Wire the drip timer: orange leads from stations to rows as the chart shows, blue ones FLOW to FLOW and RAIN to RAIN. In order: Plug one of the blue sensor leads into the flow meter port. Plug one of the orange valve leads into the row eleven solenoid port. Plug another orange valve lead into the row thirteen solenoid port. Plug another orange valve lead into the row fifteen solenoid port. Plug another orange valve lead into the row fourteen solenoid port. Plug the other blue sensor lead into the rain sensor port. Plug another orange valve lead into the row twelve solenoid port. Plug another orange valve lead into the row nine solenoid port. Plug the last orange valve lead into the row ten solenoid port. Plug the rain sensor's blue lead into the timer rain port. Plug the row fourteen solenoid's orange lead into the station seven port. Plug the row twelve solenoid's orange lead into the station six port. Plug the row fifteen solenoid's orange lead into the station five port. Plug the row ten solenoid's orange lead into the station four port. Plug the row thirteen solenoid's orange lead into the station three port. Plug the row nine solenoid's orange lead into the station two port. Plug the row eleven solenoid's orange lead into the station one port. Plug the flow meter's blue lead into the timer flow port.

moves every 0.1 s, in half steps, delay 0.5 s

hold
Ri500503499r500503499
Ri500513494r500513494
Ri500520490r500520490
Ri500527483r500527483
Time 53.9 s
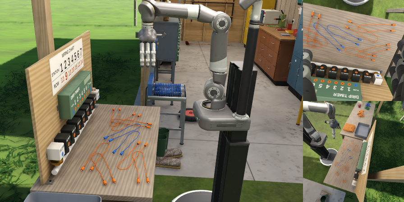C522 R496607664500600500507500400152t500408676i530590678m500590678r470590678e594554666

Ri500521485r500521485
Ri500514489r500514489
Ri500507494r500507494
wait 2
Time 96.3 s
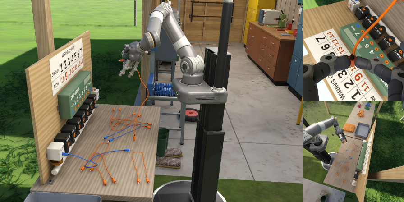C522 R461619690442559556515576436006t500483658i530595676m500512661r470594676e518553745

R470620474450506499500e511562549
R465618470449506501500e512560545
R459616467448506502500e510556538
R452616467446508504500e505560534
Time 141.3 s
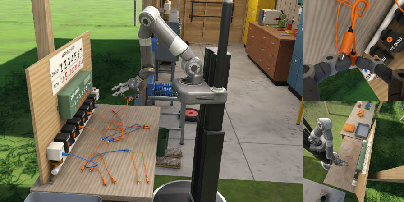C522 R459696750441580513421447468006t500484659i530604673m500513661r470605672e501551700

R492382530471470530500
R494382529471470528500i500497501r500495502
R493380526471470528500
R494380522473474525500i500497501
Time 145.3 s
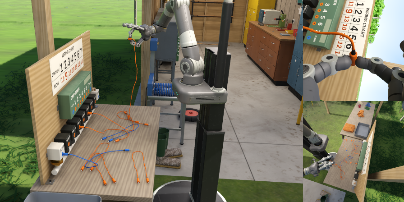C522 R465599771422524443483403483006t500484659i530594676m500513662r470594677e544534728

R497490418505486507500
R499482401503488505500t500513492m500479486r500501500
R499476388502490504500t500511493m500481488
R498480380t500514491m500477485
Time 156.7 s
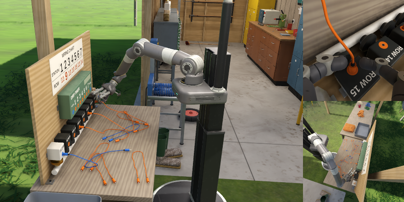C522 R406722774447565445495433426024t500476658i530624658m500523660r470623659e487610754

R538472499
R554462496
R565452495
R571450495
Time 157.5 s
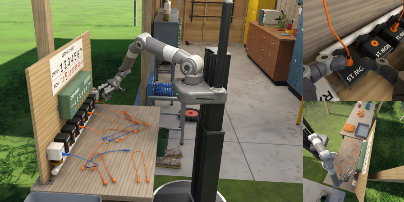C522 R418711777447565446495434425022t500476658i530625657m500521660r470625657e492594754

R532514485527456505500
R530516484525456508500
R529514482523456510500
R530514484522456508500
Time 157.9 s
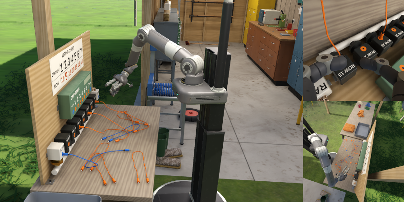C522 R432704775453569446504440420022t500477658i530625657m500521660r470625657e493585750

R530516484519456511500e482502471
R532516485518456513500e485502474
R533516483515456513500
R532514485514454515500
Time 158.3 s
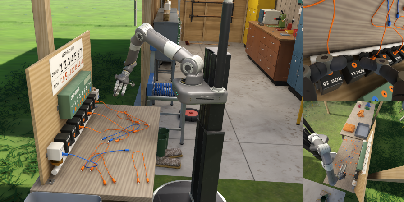C522 R439707772466578447534458416022t500477658i530625657m500521660r470625657e490583744

R533516483511452515500
R533518483508452515500
R533518483507454514500
R534516485505452512500
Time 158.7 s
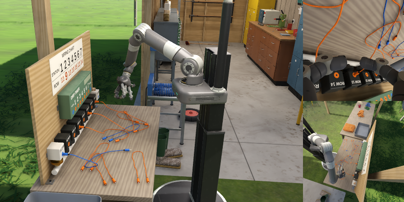C522 R446711769476583449564474428022t500477658i530625657m500521660r470625657e487583738

R533516483502452513500
R533516483501452511500
R533518483499450510500
R533518483499450507500
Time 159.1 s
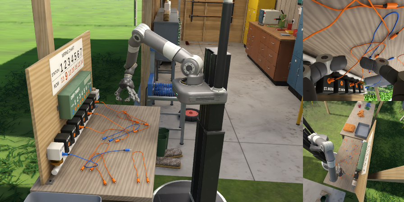C522 R453714765483584448586487451022t500477658i530625657m500521660r470625657e486584737

R534518482499450504500
R534516482497452503500
R533518481496450502500
R531518482497450500500
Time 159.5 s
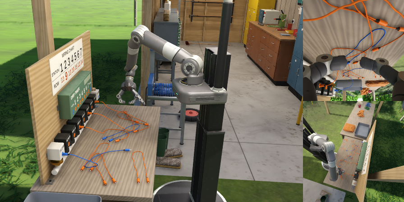C522 R462718762496584446599498490022t500477658i530625657m500521660r470625657e484587736

R531518482500450497500
R533518481501450496500
R531518479501450496500
R533516481502450494500
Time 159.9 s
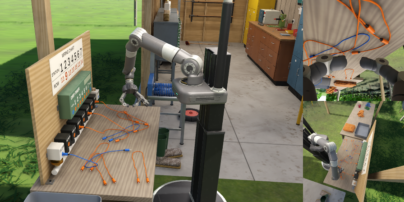C522 R469722758511583446597502523022t500477658i530625657m500521660r470625657e481590733

R534518479505450494500
R532518478507452492500
R531516479509454492500
R530514481511456494500
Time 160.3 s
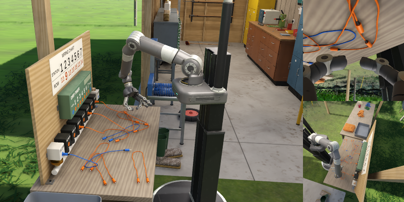C522 R477726754534582455578502562022t500477658i530625657m500521660r470625657e476595723

R526512483510464495500
R518508489507476495500
R510504495505486497500
R504502498
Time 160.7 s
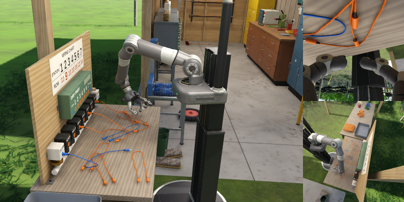C522 R485730750552581474550496587021t500477658i530625657m500521660r470625657e472598707

hold
hold
hold
R505512497
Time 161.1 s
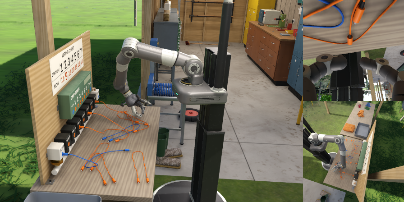C522 R489732748558581490529490595021t500477658i530625657m500521660r470625657e471599697

R515526495499504502500
R522540493499506502500
R524550494500506500500
R518548494500506500500
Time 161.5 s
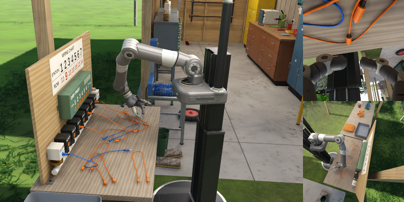C522 R490732747559580493527489596021t500477658i530625657m500521660r470625657e471599695

R512544495
R507536498
R503528500
R500516500
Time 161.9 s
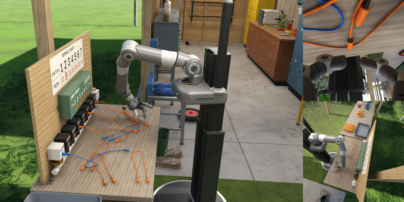C522 R494741746559580490530489595021t500477658i530625657m500521660r470625657e470605697

hold
hold
Rt500504500m500495500
hold
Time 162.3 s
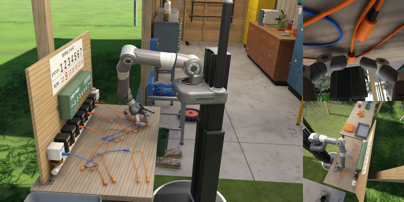C522 R496749745558580489532490594021t500477658i530625657m500521660r470625657e469611699

Rm500495500
Rt500503501m500495500
Rt500503501m500495500
Rt500503501m500495500
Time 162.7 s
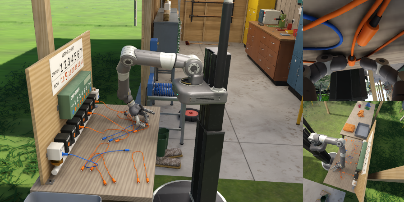C522 R496749745558581489531490594021t500477658i530625657m500521660r470625657e469612699

Rt500499500m500495500
Rt500503498i500498501m500493496r500499501
Rt500511493i500494505m500481487r500494505
Rt500519488i500493506m500472478r500493506
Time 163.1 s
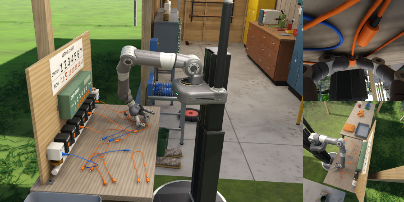C522 R496749745558581489531490594009t500481658i530625657m500514660r470625657e469611699

Rt500521486i500492506m500469475r500492506
Rt500523485i500492506m500467474r500492506
R501492498i500492506r500492506
R500476497i500492506r500492505
R498452493493506499500i500492505r500492505
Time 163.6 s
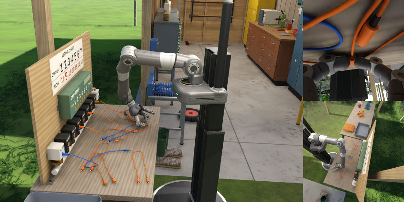C522 R496749745558581489532490594007t500482658i530622658m500511660r470623658e469612699

R494428482486514498500t500519487i500492505m500470477r500492505
R490412472479524500500t500516490i500492505m500474482r500492505
R486406461470534501500i500492505r500492505
R484402457465538501500t500518488i500492505m500471479r500493504
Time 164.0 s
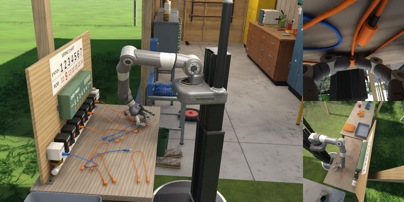C522 R496748745558581490532489594006t500483658i530615664m500512661r470612667e469610698

R484400460464540505500t500520487i500491504m500469476
R487394463464540508500t500522485i500492504m500466473r500498500
R489390467462538510500
R491386468461538514500r500499500
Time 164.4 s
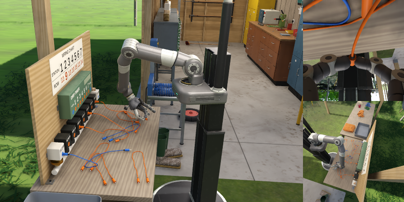C522 R494735741556579477541497591006t500483658i530607670m500512661r470603672e472599703

R492382469463540518500r500498501
R496378470466538521500e577422543
R499374470466538524500e582424531
R498372475469538526500e590424525
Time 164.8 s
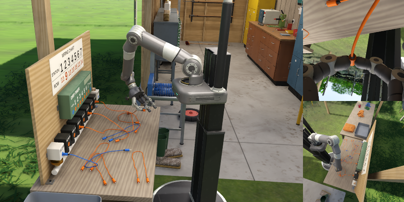C522 R490709730539570440566524571006t500483658i530596676m500512661r470596676e484577722

R500372479472536529500
R500372484475534532500
R501372487478534534500
R501370490483534535500
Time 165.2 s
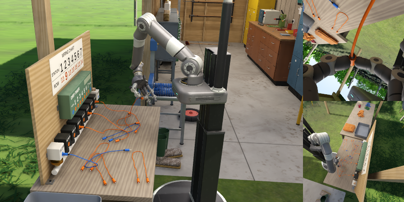C522 R489687724514558420577545546006t500483658i530594677m500512661r470595676e496563729

R502370494487532536500
R504370501491528535500
R502370507495522527500
R500370516496514517500
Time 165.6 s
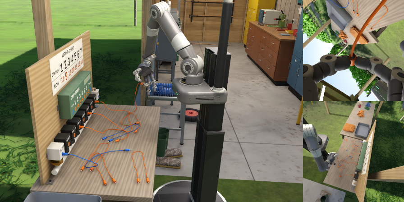C522 R487655719476539411571570511006t500483658i530594677m500512661r470594677e523543730

R496370523
R494374537
R493382554497500503500
R491404577
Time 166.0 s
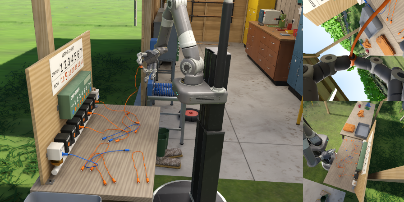C522 R487630718451525417553584493006t500483658i530594677m500512661r470594677e541533722

R490436603
R486472623
R485504630
R489526620
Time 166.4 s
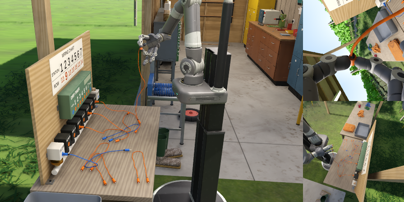C522 R486602723444520420547588490006t500483658i530594677m500512661r470594677e559528708

R493538600e475538600
R494538574e496532581
R498528551e504524556
R498518527e502514531
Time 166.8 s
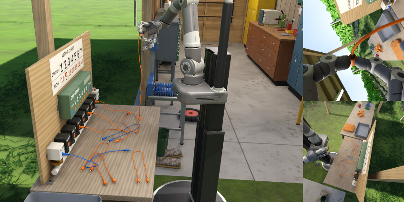C522 R485587744444520420546588490006t500483658i530594677m500512661r470594677e553529716

Rt500521486m500468474
R499502502t500518489i500496501m500472479r500496501
Rt500514491i500493503m500476483r500493503
Rt500511493m500481487
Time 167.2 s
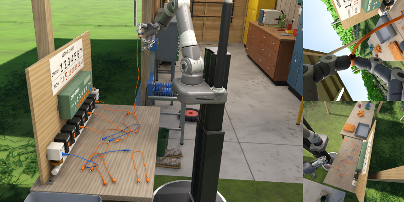C522 R483595767444519419546588489006t500483658i530594677m500512661r470594677e546538739

Ri500499500m500482488r500499500
Ri500503498r500503499
Ri500505498r500505498
hold
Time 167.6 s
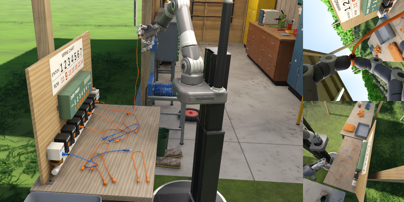C522 R482596769444518419545588489006t500483658i530593677m500512661r470593677e546539741

R500504500501502498500
R500516503500506494500e501500498
R500536506499512489500i500501499r500502499
R499560507497520482500
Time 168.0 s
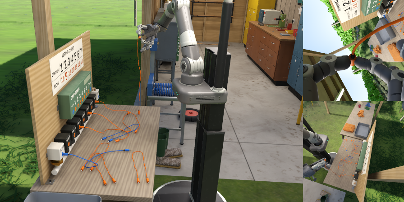C522 R482596769444519420545588488006t500483658i530590678m500512661r470590678e546539741

R497578503497528473500t500512492m500480486e483496486
R494588498495532469500t500514491i500501500m500476483
R492592493495536466500t500517489m500473480
R487596491493536465500t500519488m500470478
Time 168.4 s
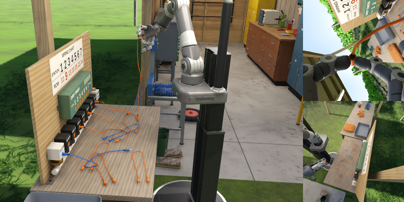C522 R482598770442520421547587488006t500483658i530593677m500512661r470593677e546539740

R481596489492536464500t500521486m500468474
R476596488489536464500t500522485m500466472
R474594488489536464500
R471594485488534465500
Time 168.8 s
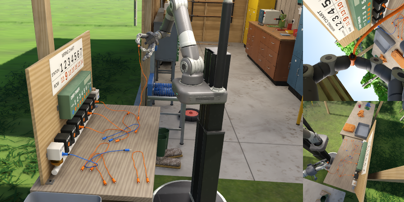C522 R481617771431529434559576472006t500483658i530594676m500512661r470594676e541538737

R466592481485534466500
R460592479483534464500
R459590477482534466500
R456590475481534467500
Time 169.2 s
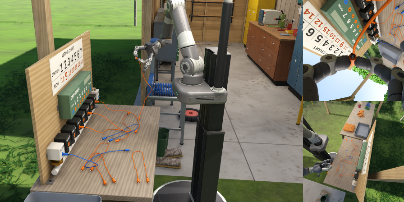C522 R477636769425542448566558452006t500483659i530595676m500512661r470594676e537538734

R453590472478532470500
R450588472475532471500
R447588473475532471500
R443586471473532474500
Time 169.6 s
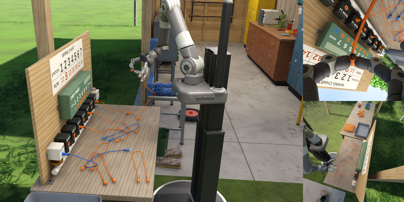C522 R470657765426556461563534430006t500483659i530594676m500512661r470594676e529540732

R441586470471530475500
R438586470470530477500
R434588472466530478500t500523483m500467473
R431586472463528481500
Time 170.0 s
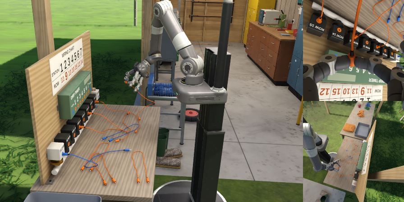C522 R458680759433567468546503411005t500482659i530594676m500511661r470594676e514549733

R432584475465528485500
R433578482467526490500
R435564489470520492500
R436542497480514496500
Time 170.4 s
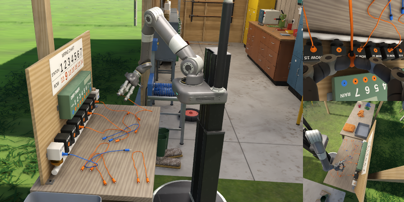C522 R445700752439572467522475406005t500482660i530594676m500511661r470594676e500563736

R441522501489508498500
R453508502
R468502504
R483498501t500521484i500499500m500470477r500499500
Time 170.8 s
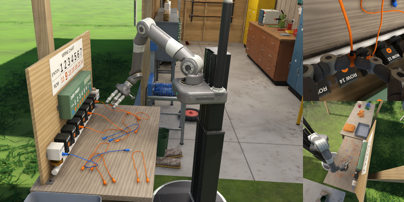C522 R431718747440569459500449414005t500482659i530594676m500511661r470594676e491581743

R496498499500502500500t500518487i500495502m500474482r500495502
Rt500515489i500492503m500479486r500492503
Rt500512492i500495502m500484490r500495502
R504500501i500501500r500501500
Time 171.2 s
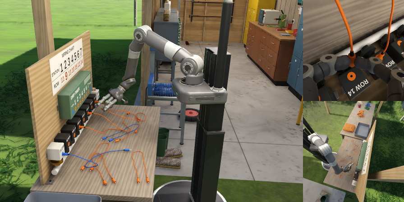C522 R419723747439567457495443418005t500482659i530594676m500511661r470594676e488587744

R518500500i500504498r500504499
R534504498504500501500t500512492i500504498r500505498
R542514494513500501500
R539528492523500498500e488490468
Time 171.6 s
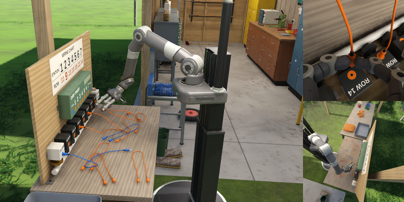C522 R418722747439567457494443418005t500482659i530589678m500511661r470589678e488587744

R525538490531500498500i500502500
R512542489534500498500t500513491m500481488r500501500
R508544491537500497500t500516489i500501500m500478485
R507544492535500499500t500519488m500473481
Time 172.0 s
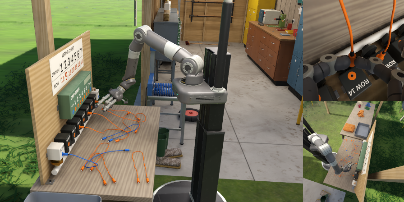C522 R423723747438567459495445417006t500482659i530592677m500511661r470592677e489585744

R505544491531500498500t500521486m500470477
R504544493528500498500t500523484m500467474
R502546494520500499500t500524483m500465472
R503544497511500499500
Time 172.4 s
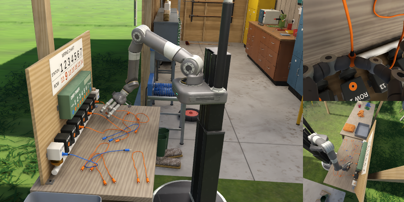C522 R428732745439576475494465406006t500482659i530594677m500511661r470594677e483586733

R501540498
R500530500t500524483m500467474
R501526496t500525482m500465472
hold
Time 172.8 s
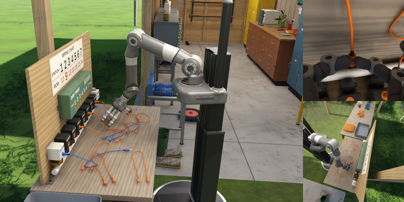C522 R429740744440580491495485401005t500482659i530594677m500511661r470595677e478590723

hold
hold
R502498491
R501478490
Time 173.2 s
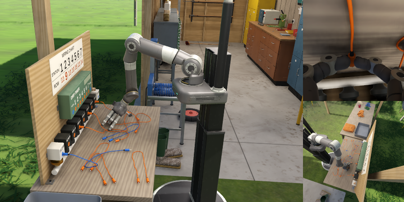C522 R429747745440580492494486401005t500482660i530599674m500511661r470595676e475597724

R497454495504500501500
R493438502492500501500t500524483m500466473r500499500
R493442508477498502500
R491450511468498504500t500525482m500465472
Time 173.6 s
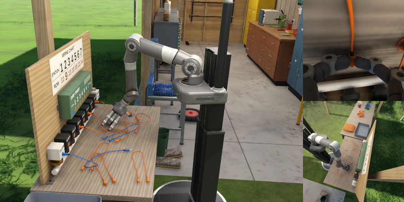C522 R429748745440580491494484401005t500483660i530599674m500511661r470595676e476597725

R488454508463500503500
R488454508463500503500
R479460509466498502500
R467468508472498502500
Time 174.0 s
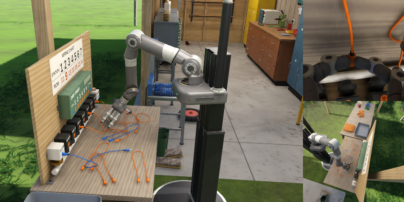C522 R429739743440580490494483402005t500483660i530595676m500511661r470594677e478589724

R462482507482498500500
R466492502t500523483i500499500m500467474
R480498501m500467475
R492498501t500520487i500496502m500471480r500496502
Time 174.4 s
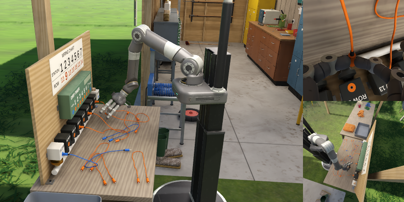C522 R426727745439572469495457410005t500483660i530595676m500511661r470594677e488584741

Rt500517489i500494502m500476484r500493503
R500500500t500514491i500496501m500480488r500496502
R500500500i500501500r500501500
R496498502497498497500
